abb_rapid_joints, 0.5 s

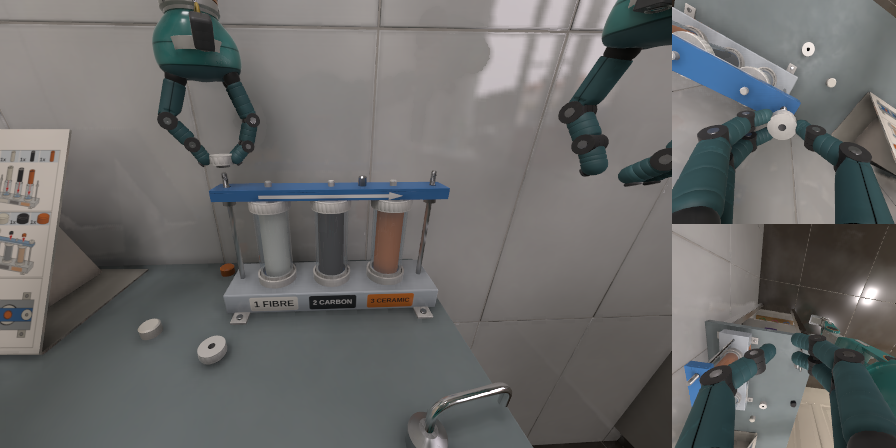R joints 94 80 -73 115 -76 89 44, 401 -262 1043, 0 -1 -100, -98 -21 0, 16, tips 0 -17 145, 12 16 147, -12 16 147. L joints 94 44 -66 73 -86 98 163, 546 138 1036, -1 -2 -100, -41 91 -1, 22, tips 0 20 145, 12 -20 146, -12 -19 146. Torso joints 484. Base. Camera 201 -5 1076, 92 -4 -39, -5 -100 0
T_ROB_R: MoveAbsJ [94.0,79.9,-72.9,115.2,-76.0,89.5,43.7], vmax, fine, tool0;
T_ROB_R: g_MoveTo 16.2;
T_ROB_R: Set_thumb [0.0,-17.5,145.2];
T_ROB_R: Set_index [11.5,16.0,147.1];
T_ROB_R: Set_middle [-11.5,15.7,146.6];
T_ROB_L: MoveAbsJ [94.5,44.4,-66.2,73.0,-86.5,97.5,163.3], vmax, fine, tool0;
T_ROB_L: g_MoveTo 22.1;
T_ROB_L: Set_thumb [0.0,19.8,144.8];
T_ROB_L: Set_index [11.5,-19.9,146.3];
T_ROB_L: Set_middle [-11.5,-19.0,146.1];
Set_torso [484.1];
Set_base [0.0,0.0,0.0];

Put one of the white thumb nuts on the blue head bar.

T_ROB_R: g_MoveTo 15.9;
T_ROB_R: Set_thumb [0.0,-17.4,145.5];
T_ROB_R: Set_index [11.5,15.8,147.1];
T_ROB_R: Set_middle [-11.5,15.1,146.4];
T_ROB_L: MoveAbsJ [93.2,44.7,-66.2,74.3,-86.4,96.7,164.0], vmax, fine, tool0;
T_ROB_L: g_MoveTo 6.5;
T_ROB_L: Set_thumb [0.0,3.2,138.5];
T_ROB_L: Set_index [11.5,-4.9,141.2];
T_ROB_L: Set_middle [-11.5,-5.9,141.9];
Set_base [-0.1,-0.1,0.0];
